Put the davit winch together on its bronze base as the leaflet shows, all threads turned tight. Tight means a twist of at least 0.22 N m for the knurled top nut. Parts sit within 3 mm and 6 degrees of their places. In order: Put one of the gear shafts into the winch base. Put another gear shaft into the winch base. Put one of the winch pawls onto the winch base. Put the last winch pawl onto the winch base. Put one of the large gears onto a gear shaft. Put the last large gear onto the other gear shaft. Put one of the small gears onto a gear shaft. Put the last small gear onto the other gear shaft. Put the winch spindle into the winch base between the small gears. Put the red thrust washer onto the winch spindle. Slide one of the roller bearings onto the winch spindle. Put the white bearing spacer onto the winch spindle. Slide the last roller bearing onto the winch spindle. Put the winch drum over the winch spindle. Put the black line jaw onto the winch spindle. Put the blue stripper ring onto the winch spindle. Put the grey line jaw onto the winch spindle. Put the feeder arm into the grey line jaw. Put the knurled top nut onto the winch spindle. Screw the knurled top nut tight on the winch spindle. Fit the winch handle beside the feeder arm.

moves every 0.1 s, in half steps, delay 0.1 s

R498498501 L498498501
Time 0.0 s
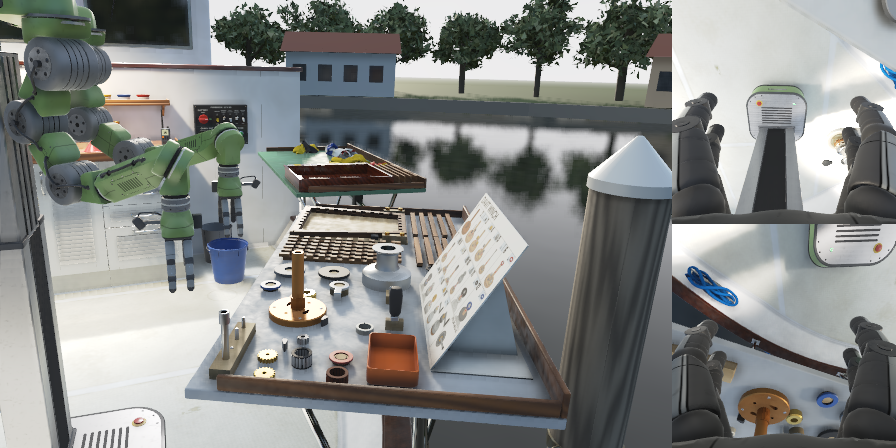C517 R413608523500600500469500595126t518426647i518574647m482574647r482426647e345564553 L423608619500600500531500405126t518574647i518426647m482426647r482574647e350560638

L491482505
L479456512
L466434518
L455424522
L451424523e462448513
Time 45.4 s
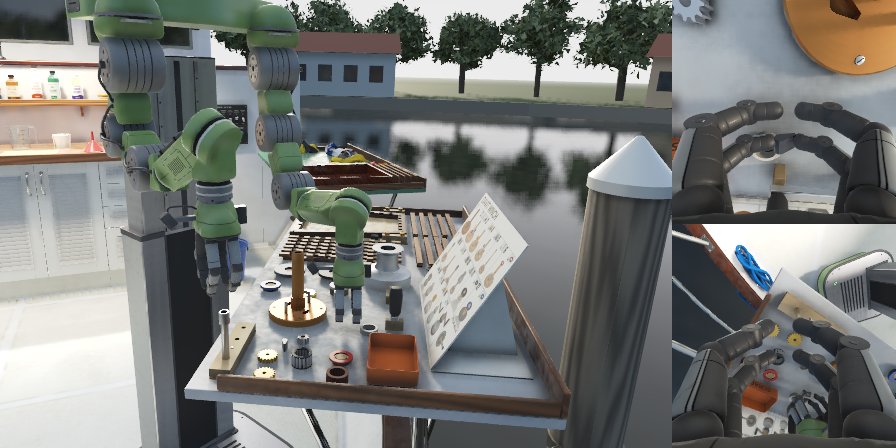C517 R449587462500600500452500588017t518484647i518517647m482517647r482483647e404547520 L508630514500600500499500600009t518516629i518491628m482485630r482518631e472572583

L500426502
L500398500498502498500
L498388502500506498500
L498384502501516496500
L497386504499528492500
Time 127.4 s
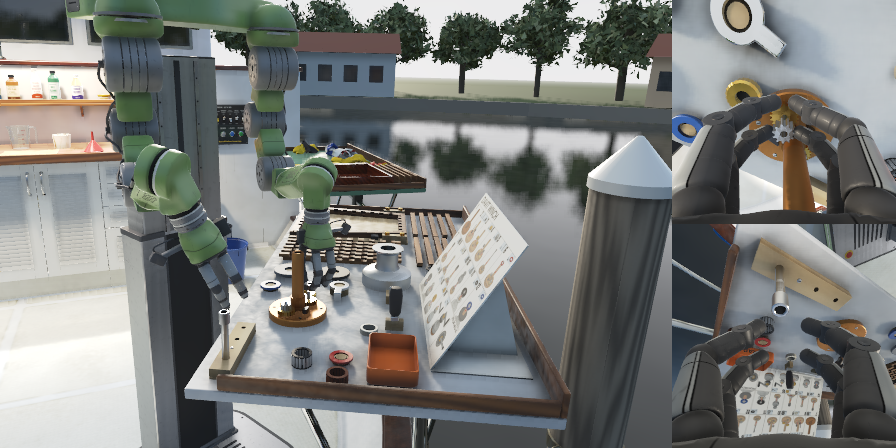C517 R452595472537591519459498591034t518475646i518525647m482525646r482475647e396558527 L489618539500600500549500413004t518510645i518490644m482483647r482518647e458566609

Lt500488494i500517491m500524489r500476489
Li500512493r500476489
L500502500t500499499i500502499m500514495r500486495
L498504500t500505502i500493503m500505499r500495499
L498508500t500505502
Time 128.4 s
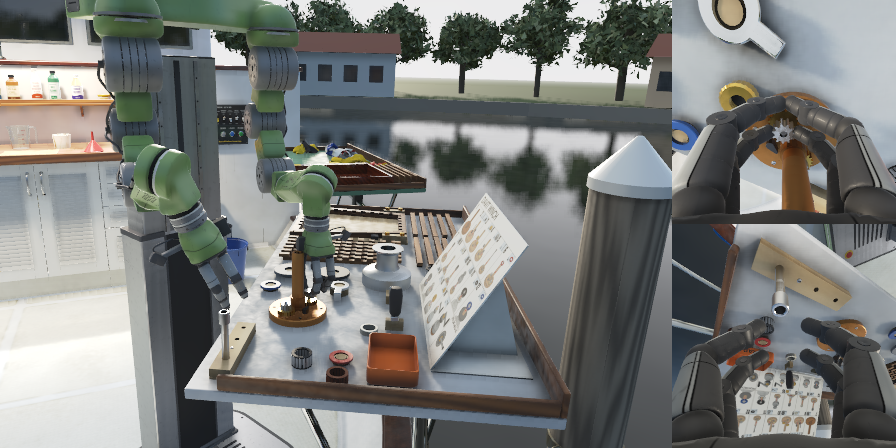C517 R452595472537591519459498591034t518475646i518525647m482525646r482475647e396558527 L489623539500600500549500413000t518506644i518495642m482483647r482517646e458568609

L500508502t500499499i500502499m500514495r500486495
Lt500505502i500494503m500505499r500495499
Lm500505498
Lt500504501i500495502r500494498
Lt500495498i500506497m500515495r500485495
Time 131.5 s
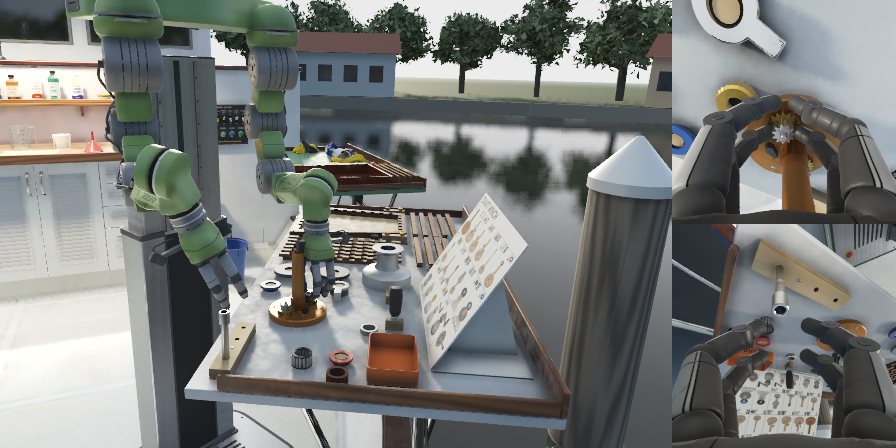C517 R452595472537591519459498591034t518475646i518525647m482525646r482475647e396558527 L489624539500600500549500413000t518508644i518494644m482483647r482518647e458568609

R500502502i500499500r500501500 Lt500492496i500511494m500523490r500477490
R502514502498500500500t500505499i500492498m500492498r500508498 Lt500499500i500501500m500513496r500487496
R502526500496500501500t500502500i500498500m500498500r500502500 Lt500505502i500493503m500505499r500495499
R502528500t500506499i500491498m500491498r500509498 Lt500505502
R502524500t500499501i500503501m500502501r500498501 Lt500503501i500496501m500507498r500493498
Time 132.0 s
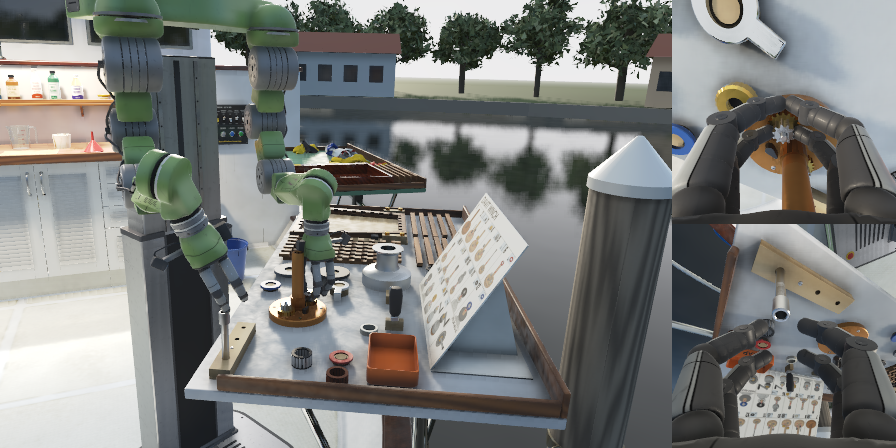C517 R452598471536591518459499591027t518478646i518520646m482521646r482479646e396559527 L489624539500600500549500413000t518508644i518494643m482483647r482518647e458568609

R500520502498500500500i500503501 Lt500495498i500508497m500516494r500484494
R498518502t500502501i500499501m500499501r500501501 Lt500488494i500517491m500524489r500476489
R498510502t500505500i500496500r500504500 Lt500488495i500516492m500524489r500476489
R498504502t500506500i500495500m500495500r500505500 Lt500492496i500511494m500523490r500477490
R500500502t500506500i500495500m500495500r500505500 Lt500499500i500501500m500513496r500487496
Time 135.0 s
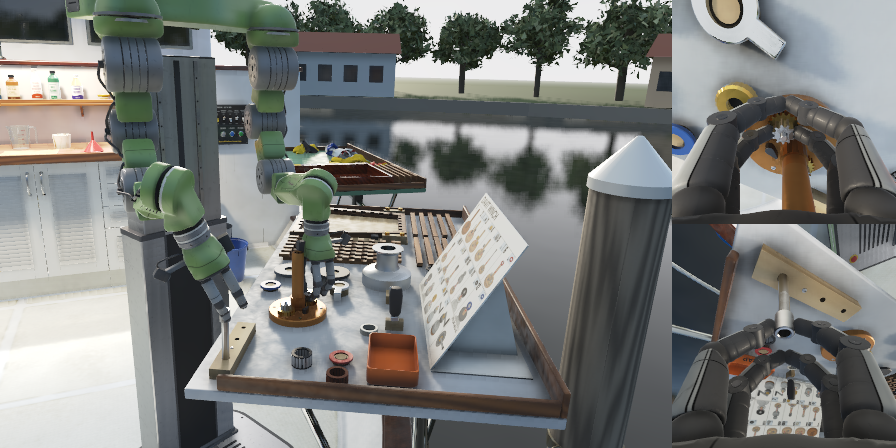C517 R453603471536592517458500591013t518486646i518516646m482506645r482495645e396561528 L489624539500600500549500413000t518506643i518495642m482483646r482517646e458568609

Lt500505502
Lt500503501i500497501m500507498r500492498
Lt500494497i500508496m500516493r500483493
Lt500488494i500518491m500524489r500475489
Lt500489495i500516492
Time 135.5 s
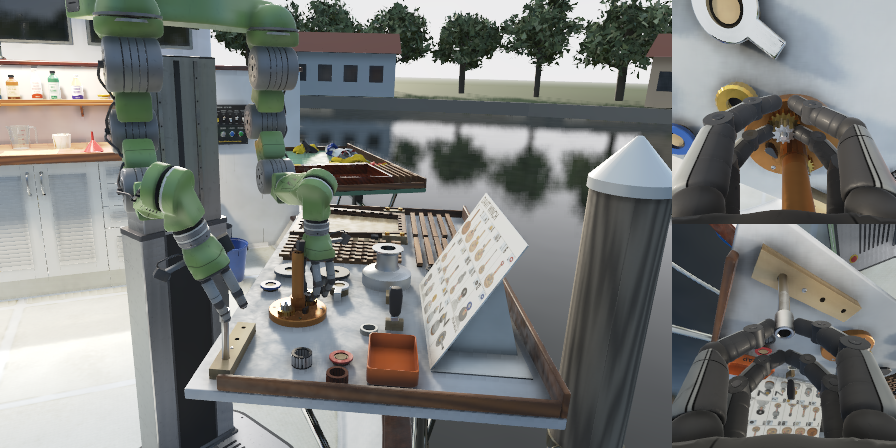C517 R453603471536592517459500591013t518486646i518516646m482506645r482495645e396561528 L489624539500600500549500413000t518508644i518494643m482483646r482518647e458568609

R499498504 Lt500496498i500506497m500518493r500482493
Lt500503501i500496502m500508497r500492497
Lt500505502i500493503m500505499r500495499
hold
Lt500499499i500502499m500511496r500489496
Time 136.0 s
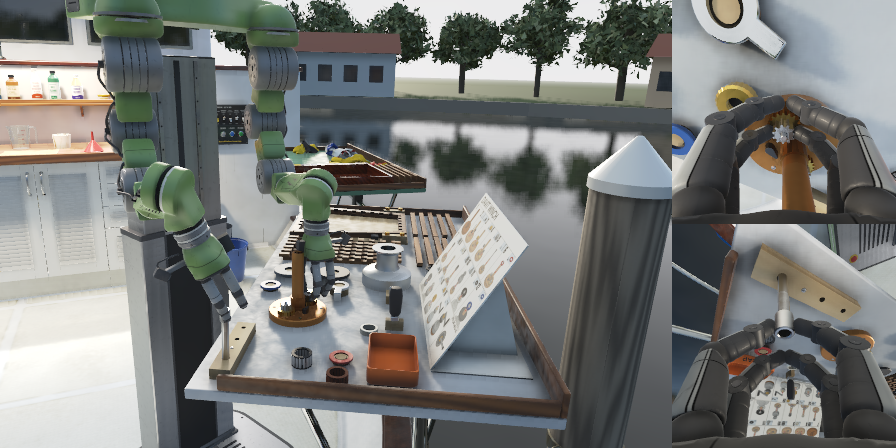C517 R453603472536592517459500591013t518486646i518516646m482506645r482495645e396561528 L489624539500600500549500413005t518511645i518490645m482483647r482518647e458568609

Lt500491496i500513494m500520492r500480492
Lt500487494i500518491m500524489r500475489
Lt500490496i500513493
Lt500496498i500506497m500518493r500482493
Lt500503502i500496502m500508498r500492498
Lt500505502i500494503m500505499r500495499
hold
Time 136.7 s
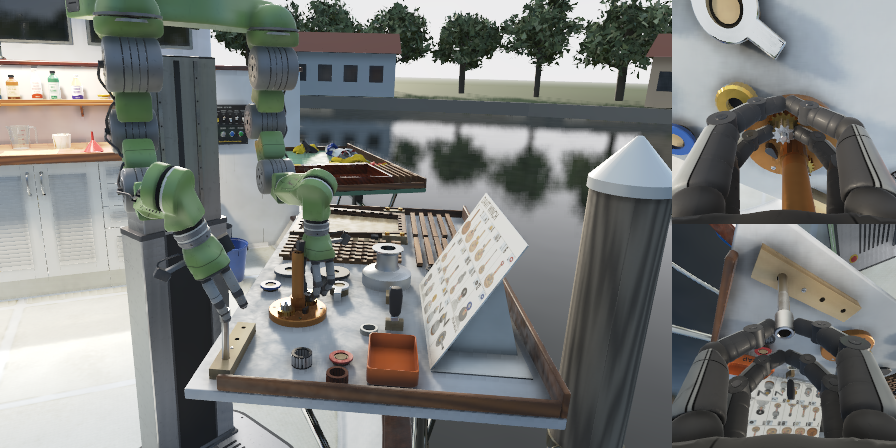C517 R453603472536592517459500591013t518486646i518516646m482506645r482495645e396561528 L489624539500600500549500413000t518508644i518494643m482483647r482518647e458568609

Lt500499499i500502499m500511496r500489496
Lt500491496i500512494m500520492r500480492
Lt500488494i500517491m500524489r500475489
Lt500491496i500513494m500523490r500477490
Lt500499500i500502499m500513495r500487495
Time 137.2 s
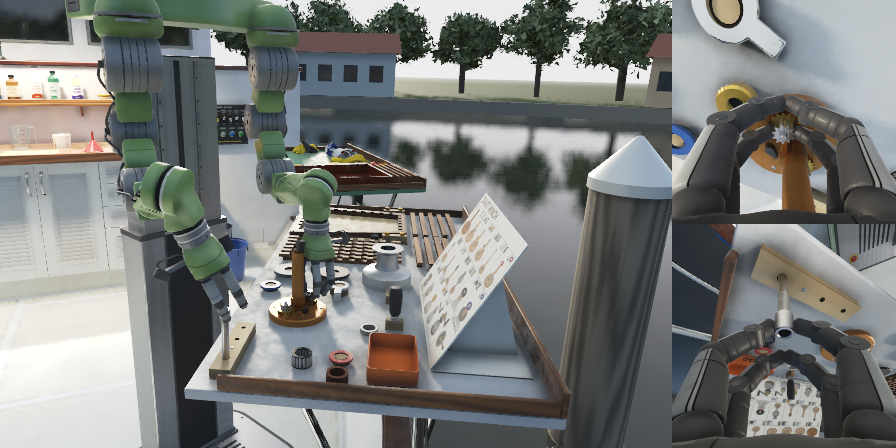C517 R453603472536592517459500591013t518486646i518516646m482506645r482495645e396561528 L489624539500600500549500413000t518507643i518495643m482483646r482517646e458568609

Lt500505502i500494502m500505498r500495498
R500496502 Li500494503
R500478502 Lt500506502i500492503m500503499r500497499
R501454504 Lt500510502i500488503m500498500r500502500
R512438523 Lt500514501i500485501m500493500r500506500
R528434544500502500500 Li500488501m500493500r500507500
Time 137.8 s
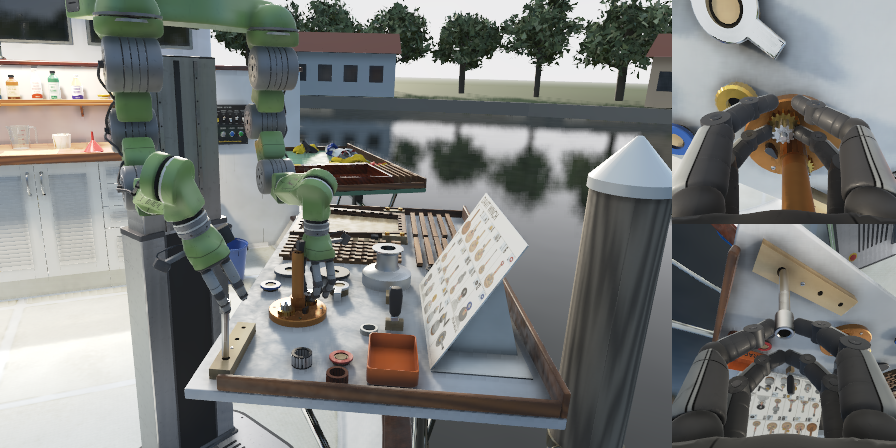C517 R453597472536592517459500591013t518486646i518516646m482506645r482495645e396560528 L489624539500600500549500413016t518517646i518484646m482481646r482519646e458568609

R543436565500504500500 Lm500493500r500507500
R551440575 Lm500497500r500503500
R554442581500504500500 Li500499500
R555442579 L500496502
R553442579502504498500 L504478503500494500500
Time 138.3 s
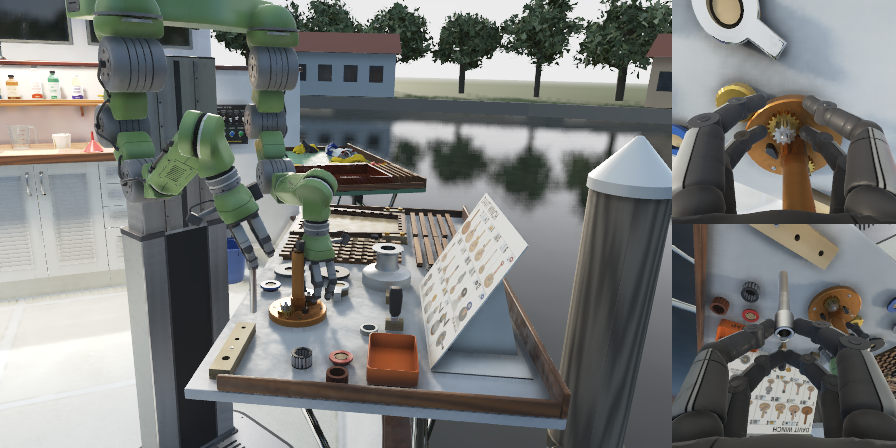C517 R466580491536592514462500593013t518486646i518516646m482506645r482495645e396556533 L489624539500600500549500413035t518525646i518475647m482475646r482526646e458568609

R553442577 L511460508500486500500t500503500i500497500m500497500r500503500
R553444579502502498500 L534456523500470500500t500508500i500491500m500492500r500508500
R552442581500504498500 L560464540500452500500t500512500i500487500m500487500r500513500
R547448586500504498500 L576468549500440500500
R540456591 L582470550500438498500
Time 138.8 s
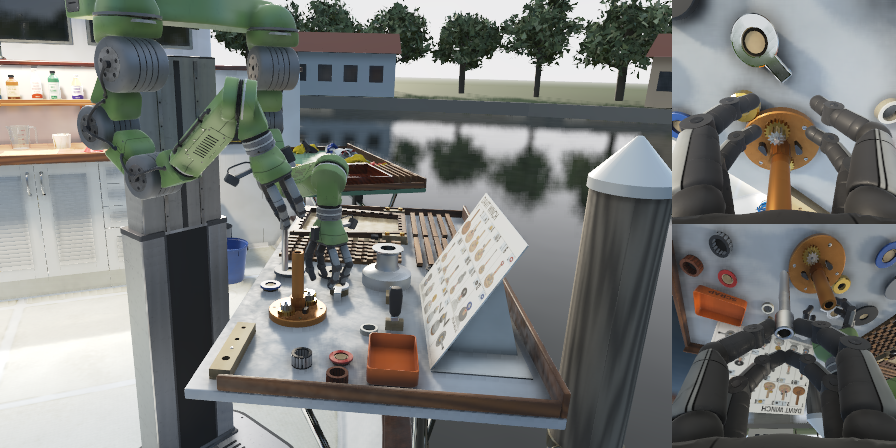C517 R480566512538592513465501594013t518486646i518516646m482506645r482495645e401553533 L500615546500600499574500433056t518536646i518464647m482464647r482536647e458566609

R523472594502502498500 L575474546500444498500
R506486589502504498500e488500518 L564480540500450500500m500499500r500501500
R496504566e479502516 L544494528502466500500
R495514538e480504509 L522508514502482498500
R495514513e491508504 L505512505e502506498
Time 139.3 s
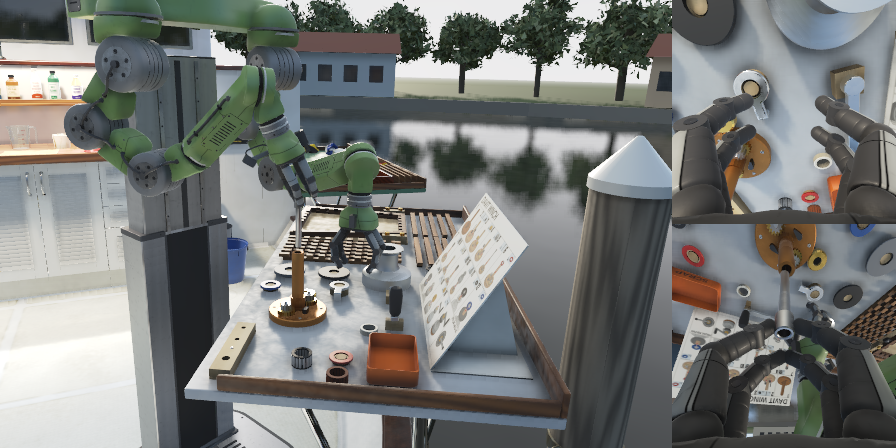C517 R483563530538591513467500595013t518486646i518516646m482506645r482495645e400553537 L514612555499600500593500463060t518538646i518462647m482462646r482538646e461565608

Le500498502
hold
hold
hold
R497498504
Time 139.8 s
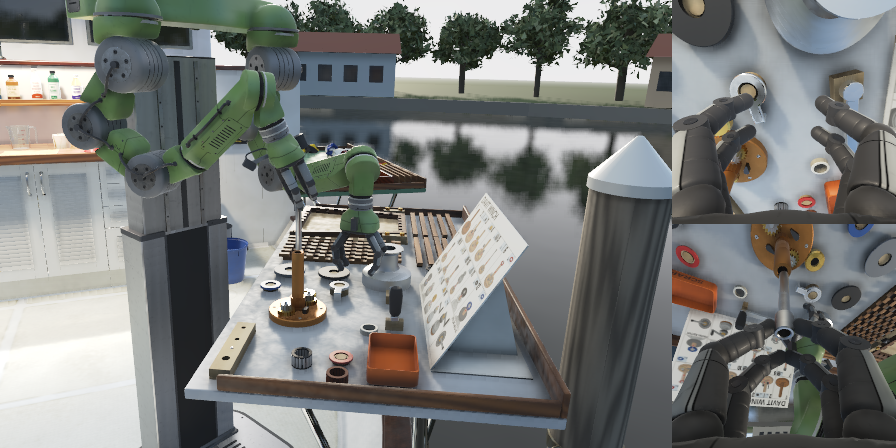C517 R483565531539591514467500594013t518486646i518516645m482506645r482495645e398554537 L515613555500600500593500464060t518538646i518462647m482462646r482538646e461565608

hold
hold
hold
R498500498498500498500
R498502498
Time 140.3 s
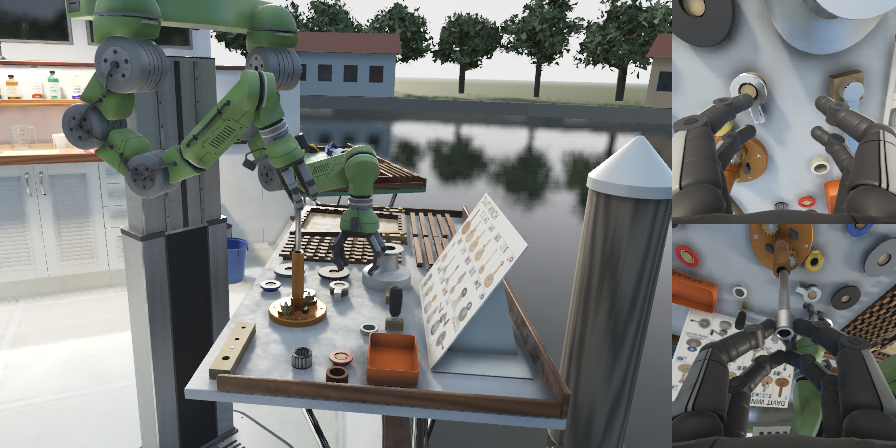C517 R483565531539591514467500594013t518486646i518516645m482506645r482495645e398554537 L515613555500600500593500464060t518538646i518462647m482462646r482538646e461565608

R496504499
R496506501
R498510502
R498512502
R498508502
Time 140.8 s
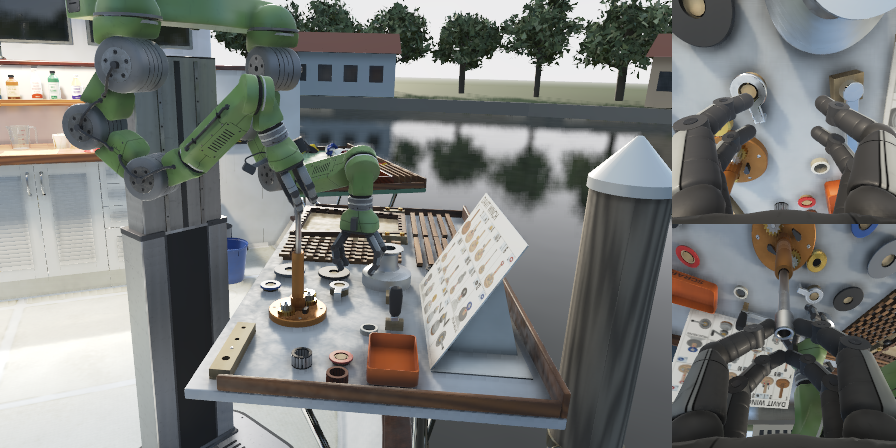C517 R483567531539591513467501594013t518486646i518516645m482506645r482495645e397555537 L515613555500600500593500464060t518538646i518462647m482462646r482538646e461565608

hold
hold
R498522502
R498548502
R498560502
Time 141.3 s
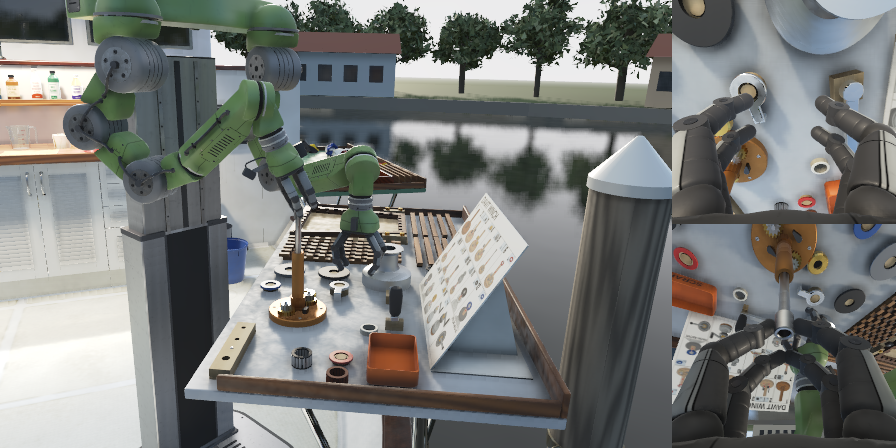C517 R483573531539591513467501594013t518486646i518516645m482506645r482495645e396559538 L515613555500600500593500464060t518538646i518462647m482462646r482538646e461565608

R498558502500500498500
R498558502
R498556502
R498544502
R498530502t500512495i500483494m500484492r500516492
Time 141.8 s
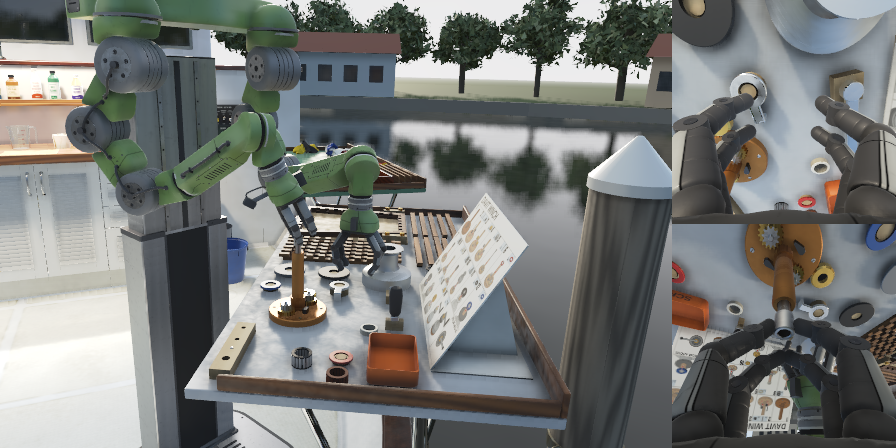C517 R482586531540591513467501594013t518486646i518515645m482506645r482495645e392565539 L515613555500600500593500464060t518538646i518462647m482462646r482538646e461565608

R498514502t500504498i500494498m500494497r500506497
Rt500499500i500501500m500501500r500499500
Rt500499500i500501500m500501500r500499500
R500500502t500498500i500502500m500502500r500498500
Rt500498500i500502500m500502500r500498500
Rt500494500i500506500m500507500r500493500
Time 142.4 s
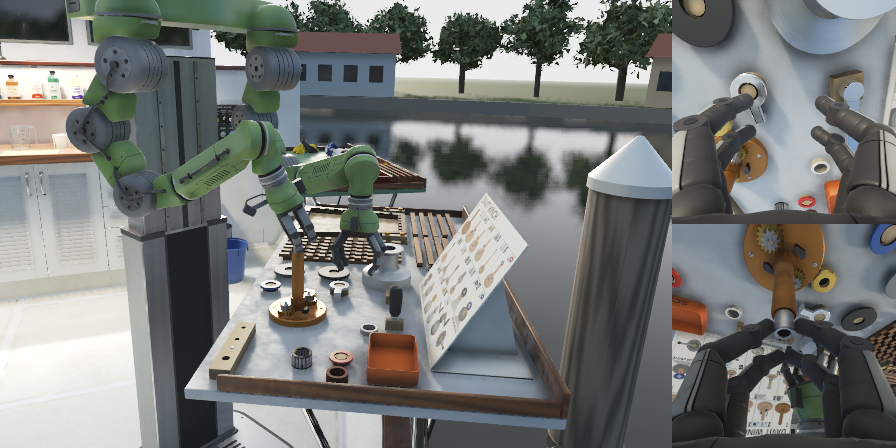C517 R483589531540591513467501594019t518483646i518518646m482508646r482493646e390566539 L515613555500600500593500464060t518538646i518462647m482462646r482538646e461565608

Rt500493500i500507500m500513500r500486500
Rt500496500i500505500
Ri500501501m500508501r500490501
Ri500499501m500504501
hold
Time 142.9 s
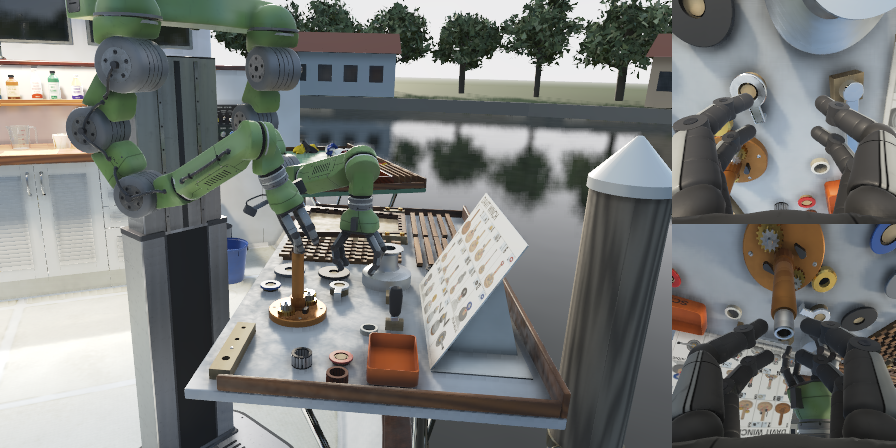C517 R483589531540591513467501594031t518477646i518524646m482521646r482479646e390566539 L515613555500600500593500464060t518538646i518462647m482462646r482538646e461565608

hold
Rm500501500
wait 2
R498494502
R498474502500502500500
R495456493500504502500t500497500i500503500m500503500r500497500
R485462461499516504500t500491500i500508500m500509500r500491500
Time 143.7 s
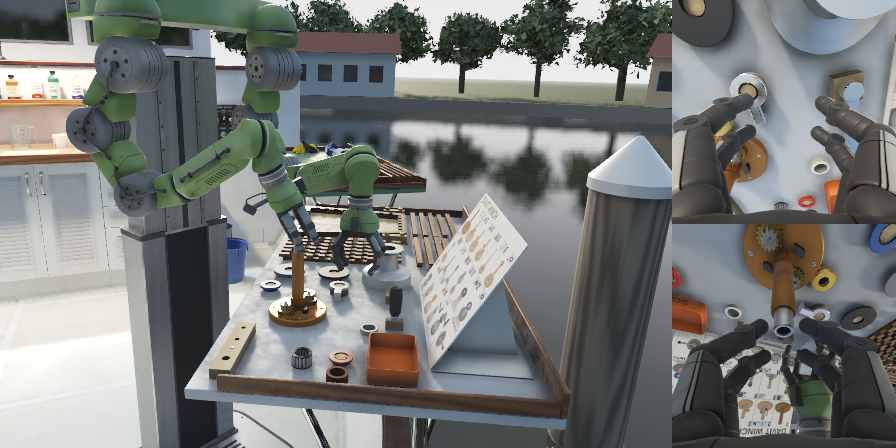C517 R483588531540591513468501595030t518477646i518523647m482522647r482478647e391566539 L515613555500600500593500464060t518538646i518462647m482462646r482538646e461565608

R473482426497530506500t500488500i500512500m500512500r500488500 L497498495
R466496406497538506500 L492494466500498500500
R464502398497540506500 L488492433498494498500
R464508396495542503500 L487496406497484493500
R464510396495542503500 L485504392496474489500
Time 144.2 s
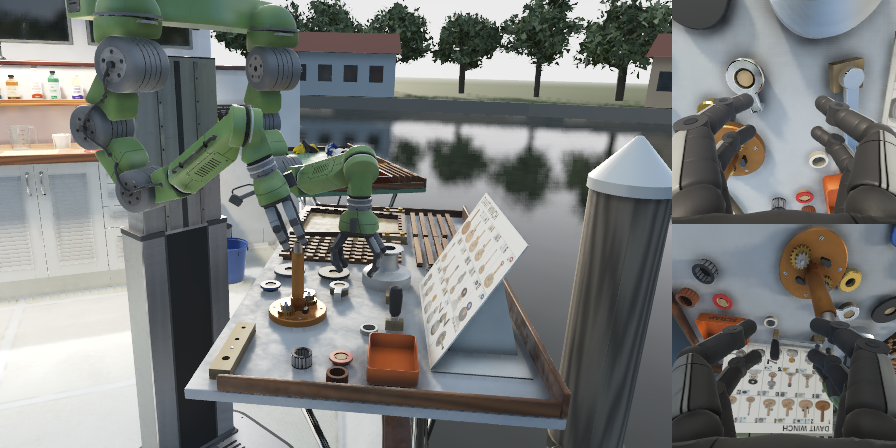C517 R477583512538592502492501600053t518465646i518534647m482534647r482466647e392563538 L514612548501600500594499466060t518538646i518462647m482462646r482538646e463565604

R464510396493542503500 L483508383494462487500
R464512398494542501500 L481510383489450482500
R466510400492540499500 L481510385484438477500
R464508400492540499500 L480508388478432474500
R464508400492542499500 L482508397474428473500
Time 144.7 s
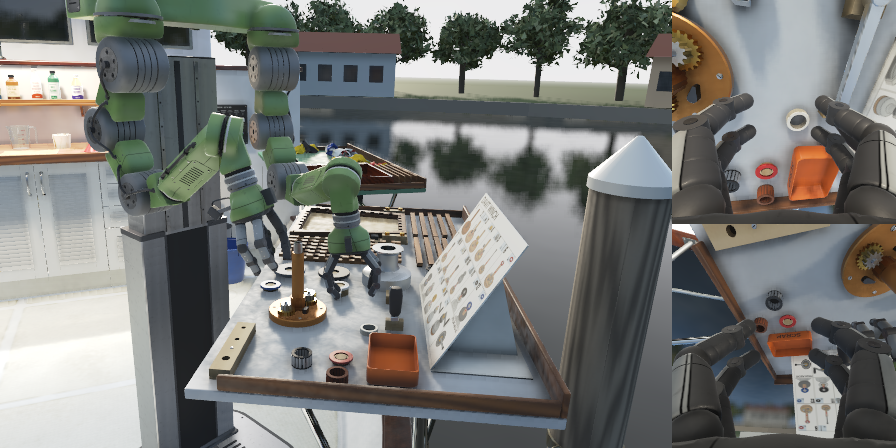C517 R467586482535592483532505595054t518465646i518535647m482535647r482465647e394565535 L510615515518598497598482510060t518538646i518462647m482462646r482538646e468567585

R466512400492542497500 L483508405468426474500
R466510398491540494500e512504480 L485508416464426473500
R466510398489540494500 L486508422460428474500e482492456
R466510400489540492500 L487508428458432476500
R468508400490540490500 L488506433453434477500
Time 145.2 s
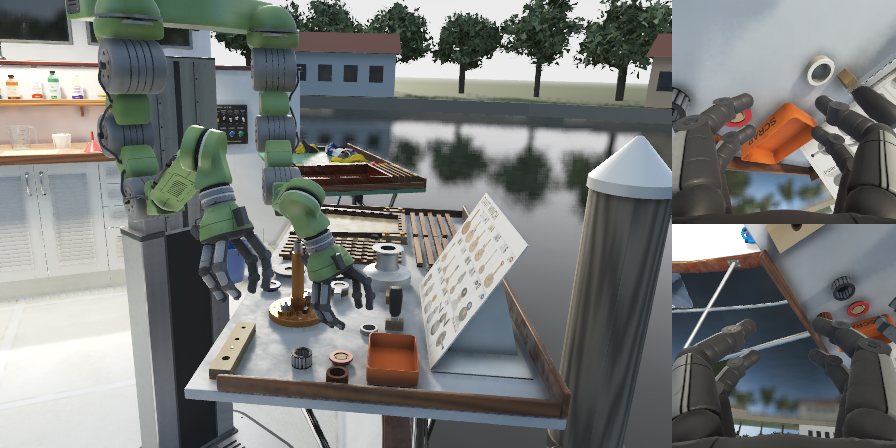C517 R459589457529590467561509579054t518465646i518535647m482535647r482465647e397566531 L508617493542590492570473566060t518538646i518462647m482462646r482538646e465567574

R466510400490540490500 L489508439451438479500
R468510400490538488500 L492510446453444481500
R468510400490538488500 L494516464464462487500
R467508402488538486500 L497520483479480494500
R470508409488534486500 L500514498490492498500
